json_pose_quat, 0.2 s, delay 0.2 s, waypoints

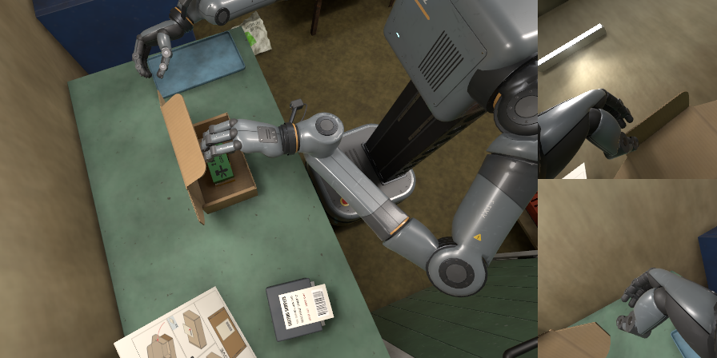R 685 -279 987, 43 80 -41, 88 -47 0, 25, tips 16 26 123, 25 68 125, 6 68 125, -15 69 121. L 596 19 1070, 82 -18 -55, -53 13 -84, 26, tips 17 -26 123, 25 -68 124, 6 -68 125, -14 -68 121. Base. Camera 579 294 1657, -10 -28 -96, -93 36 -1
{"right": {"position": [0.685, -0.279, 0.987], "rotation": [0.279, -0.720, -0.431, -0.467], "gripper": 0.025, "thumb": [0.016, 0.026, 0.123], "index": [0.025, 0.068, 0.125], "middle": [0.006, 0.068, 0.125], "ring": [-0.015, 0.069, 0.121]}, "left": {"position": [0.596, 0.019, 1.070], "rotation": [0.299, -0.547, 0.689, -0.369], "gripper": 0.026, "thumb": [0.017, -0.026, 0.123], "index": [0.025, -0.068, 0.124], "middle": [0.006, -0.068, 0.125], "ring": [-0.014, -0.068, 0.121]}, "base": [0.000, 0.000, 0.000]}

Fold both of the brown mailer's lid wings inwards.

{"right": {"position": [0.685, -0.269, 0.986], "rotation": [0.276, -0.720, -0.435, -0.465], "gripper": 0.026, "thumb": [0.017, 0.026, 0.124], "ring": [-0.014, 0.069, 0.121]}, "left": {"position": [0.603, 0.109, 1.047], "rotation": [0.153, -0.503, 0.756, -0.390], "thumb": [0.017, -0.025, 0.123], "index": [0.026, -0.068, 0.124], "ring": [-0.015, -0.068, 0.121]}, "base": [0.000, 0.000, 0.002]}
